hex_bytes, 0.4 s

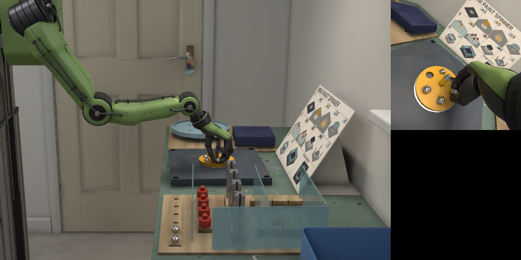R 83 572 1723, 0 100 0, 98 0 19, 13, tips 15 32 124, 23 61 125, 6 60 125, -10 42 58. Base. Camera 627, 0 27 96, 100 -1 0

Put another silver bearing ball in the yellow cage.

800800800800800800D407FD78E81980F854814800839810800800800800800800
